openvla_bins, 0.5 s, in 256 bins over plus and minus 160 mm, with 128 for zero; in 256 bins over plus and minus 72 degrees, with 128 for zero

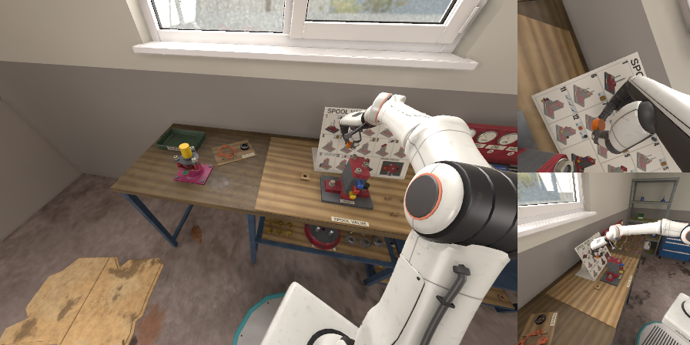R 429 -140 811, 37 54 76, -27 -72 64, 12, tips 22 42 177, 22 86 178, 9 64 88, -14 61 80, -31 59 73. Base. Camera 687, 0 -68 -73

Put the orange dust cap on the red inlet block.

72 174 116 128 122 121 0 128 131 127 128 125 127 128 128 129 128 128 128 128 128 128 128 128 128
